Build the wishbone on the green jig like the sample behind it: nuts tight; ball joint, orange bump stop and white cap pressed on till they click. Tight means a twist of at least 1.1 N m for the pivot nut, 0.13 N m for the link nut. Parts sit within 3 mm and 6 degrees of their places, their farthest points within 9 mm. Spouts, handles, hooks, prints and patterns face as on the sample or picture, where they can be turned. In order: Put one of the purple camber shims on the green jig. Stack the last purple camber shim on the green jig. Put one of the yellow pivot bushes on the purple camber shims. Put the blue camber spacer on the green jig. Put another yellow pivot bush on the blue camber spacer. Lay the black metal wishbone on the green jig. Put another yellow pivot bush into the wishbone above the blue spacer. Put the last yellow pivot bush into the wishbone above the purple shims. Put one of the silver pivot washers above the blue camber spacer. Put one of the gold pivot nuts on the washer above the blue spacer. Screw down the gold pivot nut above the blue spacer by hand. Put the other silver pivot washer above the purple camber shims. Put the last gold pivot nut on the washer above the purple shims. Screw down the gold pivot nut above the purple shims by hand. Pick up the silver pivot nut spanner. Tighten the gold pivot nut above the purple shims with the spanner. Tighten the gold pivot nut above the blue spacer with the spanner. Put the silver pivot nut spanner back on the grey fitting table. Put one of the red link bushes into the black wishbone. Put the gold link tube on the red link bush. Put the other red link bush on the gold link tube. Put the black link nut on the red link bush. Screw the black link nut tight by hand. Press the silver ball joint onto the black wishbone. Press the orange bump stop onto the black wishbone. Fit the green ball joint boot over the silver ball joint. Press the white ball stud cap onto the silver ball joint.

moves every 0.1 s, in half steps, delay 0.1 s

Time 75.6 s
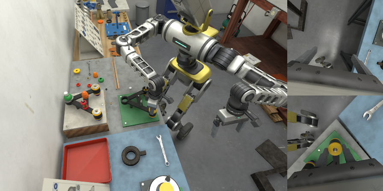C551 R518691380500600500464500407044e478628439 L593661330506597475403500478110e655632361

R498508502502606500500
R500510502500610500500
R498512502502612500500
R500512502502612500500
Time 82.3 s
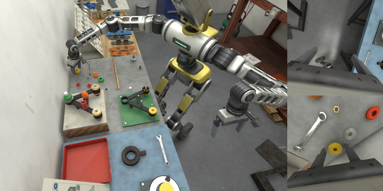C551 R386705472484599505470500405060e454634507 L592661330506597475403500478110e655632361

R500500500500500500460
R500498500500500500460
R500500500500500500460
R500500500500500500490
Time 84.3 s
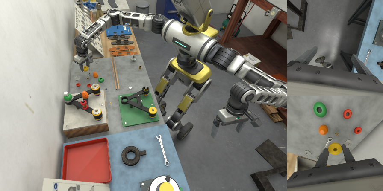C551 R411690462486598510440499420043e456627517 L593661330506597475403500478110e655632361

R601484457500536498500
R601484457500536498500
R601486459500536498500
R601484459500538498500
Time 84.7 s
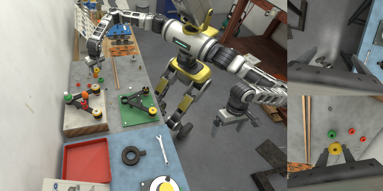C551 R433686453489598513421500439043e455625515 L592661330506597475403500478110e655631361

R601486457500538498500
R601486457500536500500e491490455 Le502500500
R599484459500536500500
R599482459502536498500
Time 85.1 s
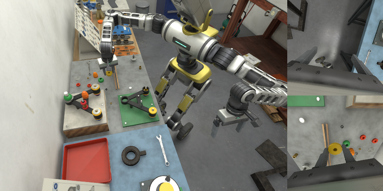C551 R455683443493599516407499463043e453624505 L592661330506597475402500478110e655631361

R599484457500536498500
R601486459500536500500
R601484459500538500500
R599484457500538498500
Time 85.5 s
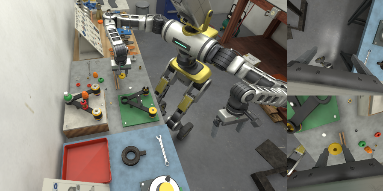C551 R477679434498598517401499489043e453623490 L592661330506597475403500478110e655631361

R599484457500536498500
R599490457500536500500e515488421
R593496460500534500500
R576508467500530500500
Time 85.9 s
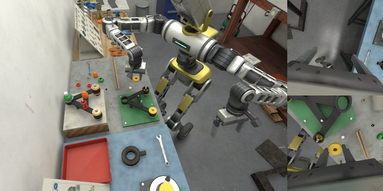C551 R499677425502598517401500516043e456621472 L593661330506597475403500478110e655632361

R557518475500524500500
R530516487
R508506497498504498500
hold
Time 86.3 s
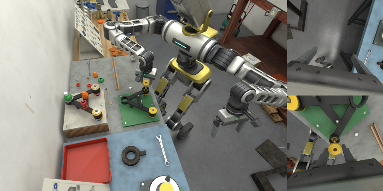C551 R509679420505598517404500530043e458622465 L593661330506597475403500478110e655632360

R500500500500500500500
R500500500
hold
R498508500
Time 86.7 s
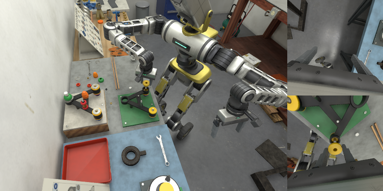C551 R509679420505598517405500530043e458623465 L593661330506597475403500478110e655632361

R500516498
R500518498
R500518498
R500522500
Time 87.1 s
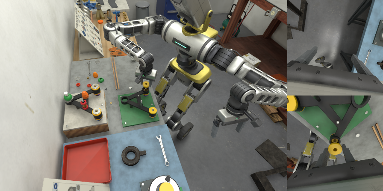C551 R509682420505598516405500530043e458624465 L593661330506597475403500478110e655632361

R500526500
R500522500
R500516500
hold
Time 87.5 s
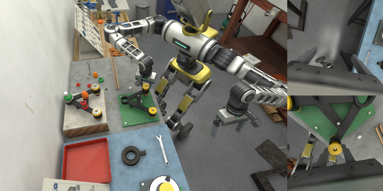C551 R509687420505598517405500530043e459627465 L593661330506597475403500478110e655632361

R500502500
hold
hold
R500500500500500500510
hold
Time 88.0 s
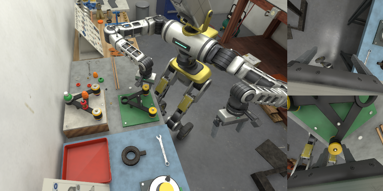C551 R509688420505598517405500530043e459627465 L593661330506597475403500478110e655632361

hold
hold
R500498500494500501500
R500496500486500504500
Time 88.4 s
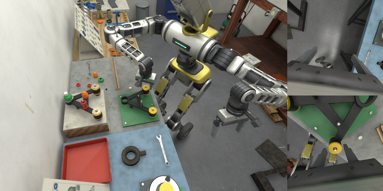C551 R509688420505599515405500530053e458627466 L593661330506597475403500478110e655632361

R500498502481500507500
R500504502479500507500
R500506500482500505500
R500504500
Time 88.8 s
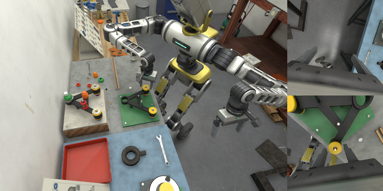C551 R509688420500600501405500530053e457627470 L593661330506597475403500478110e655632361

hold
hold
R500500500500500500460
R500500500500500500460
R500500500500500500460
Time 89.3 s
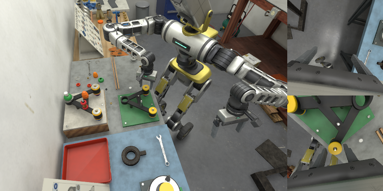C551 R509688420500600500405500530044e457627470 L592661330506597475403500478110e655632361

R500500500500500500490
R500500500500500500490
R500500500500500500490
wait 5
R500500500502500500500
R500506502510500497500
R501514504516500496500
